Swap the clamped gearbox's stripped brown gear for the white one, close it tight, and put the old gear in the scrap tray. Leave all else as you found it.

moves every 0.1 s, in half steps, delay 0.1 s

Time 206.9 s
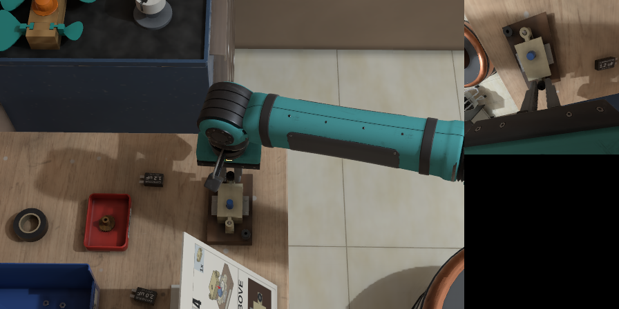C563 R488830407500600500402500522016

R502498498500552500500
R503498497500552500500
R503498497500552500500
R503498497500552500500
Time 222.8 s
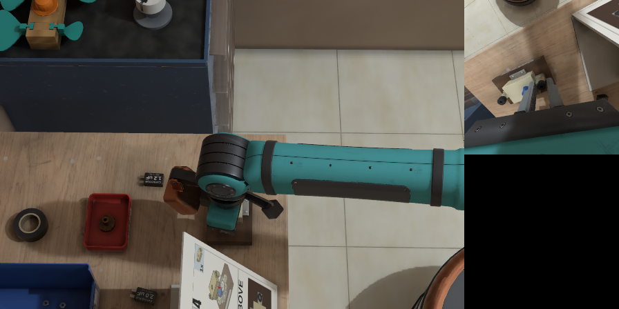C563 R487829384500600501498501400022

R502496500498372500500
R501498498498372499500
R501498498500400500500
R501498498500444500500
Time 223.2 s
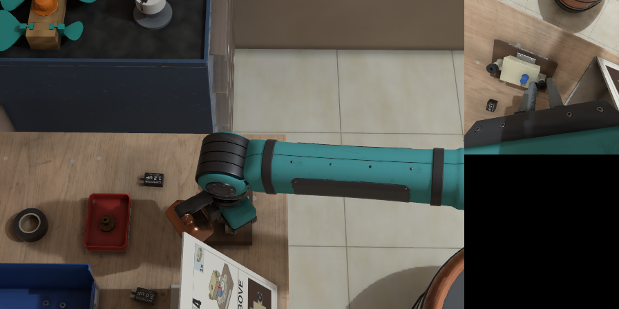C563 R487829384500600500574500433022

R503498500500480500500
hold
hold
R502496499
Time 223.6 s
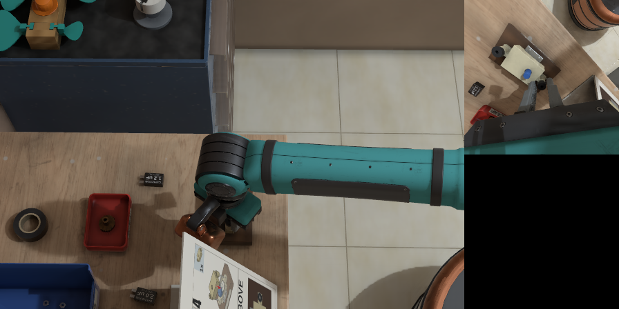C563 R487829384500600500580500440022

hold
hold
hold
R503496500
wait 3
R502498499500500500489
hold
hold
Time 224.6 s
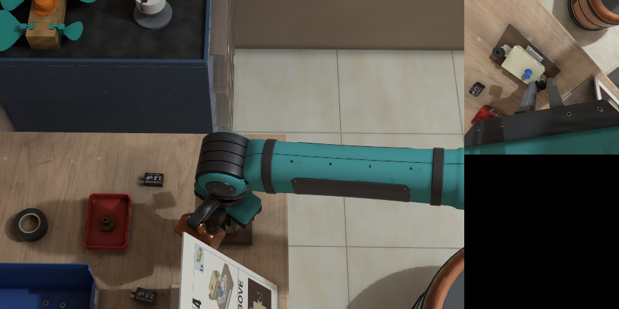C563 R488829384500600500580500440016

hold
R502498499500510500500
R502498499501548502500
R502498499501590502500
